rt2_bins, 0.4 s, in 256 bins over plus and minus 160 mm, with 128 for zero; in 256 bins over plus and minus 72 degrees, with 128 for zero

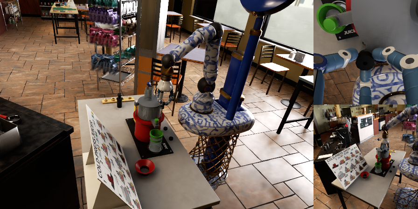R 381 67 274, 1 -1 -100, -68 -73 0, 24, tips 0 -22 146, 17 10 146, -17 9 146. Base. Camera 834 1052 878, -34 -80 -50, -94 34 9

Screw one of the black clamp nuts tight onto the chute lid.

0 128 128 128 128 129 210 207 128 128 128 130 129 128 126 129 128 128 128 128
